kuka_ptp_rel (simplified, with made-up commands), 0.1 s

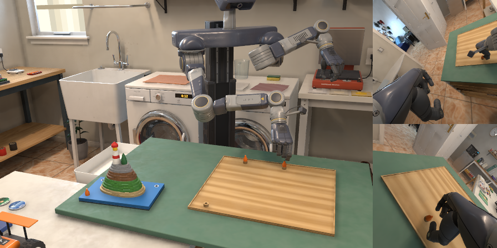R joints 2 61 -70 70 20 -86 74, 583 17 50, -1 -1 -100, 97 -25 0, 17, tips 17 24 106, 17 69 107, 6 44 75, -10 40 66, -22 39 59. L joints -33 99 61 115 -73 -107 -76, 424 300 302, -1 -1 -100, -100 0 1, 22, tips 17 -21 107, 17 -72 108, 7 -44 74, -10 -40 66, -22 -39 59. Torso joints 556. Base. Camera 1742 -679 657, -91 24 -33, 26 96 -3

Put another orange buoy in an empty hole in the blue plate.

R: PTP_REL {A1 -0.14, A2 0.06, A3 0.03, A4 -0.16, A5 0.02, A6 0.03, A7 0.00}
R: GRIP(16.8)
L: PTP_REL {A1 0.06, A2 0.01, A3 0.04, A4 -0.03, A5 0.02, A6 0.00, A7 -0.03}
L: GRIP(22.4)
